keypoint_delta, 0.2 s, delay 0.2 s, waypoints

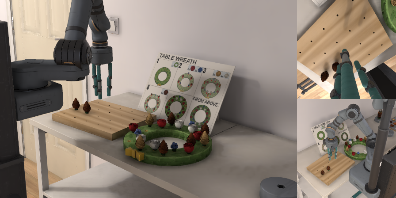R -196 521 1729, 1 100 0, 80 -1 -60, 45. Camera 649, 0 30 95, 100 -1 0

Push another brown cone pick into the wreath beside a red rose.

R434516527500500502500500502
